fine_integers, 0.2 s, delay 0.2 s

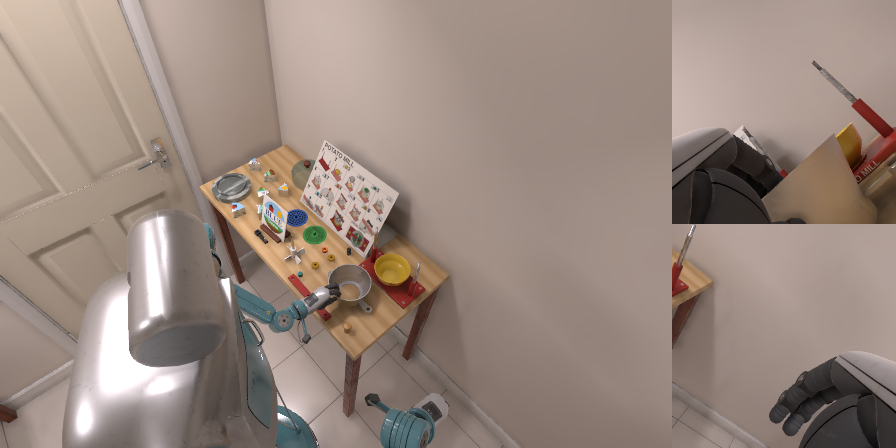R 458 -164 290, -2 2 -100, 95 32 -2, 40, tips 16 20 124, 24 75 125, 7 75 125. L 385 319 53, 64 31 -70, -63 -31 -71, 1, tips 16 -41 122, 21 -57 122, 5 -58 120. Base. Camera 211 -335 1211, 17 64 -75, 97 -25 0
45805,-16359,29017,-18142,-25292,-5,4019,1561,1954,12416,2386,7462,12547,675,7483,12532,38516,31914,5302,-20474,12834,-5447,112,1622,-4113,12246,2120,-5661,12181,495,-5789,11969,0,0,0

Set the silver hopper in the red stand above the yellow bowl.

45818,-16381,29017,-18142,-25293,-5,4014,1553,1967,12416,2370,7417,12545,672,7489,12529,38925,32027,8516,-20455,12814,-5457,0,1781,-5333,11748,2066,-4970,11895,459,-5214,11655,-4,25,0
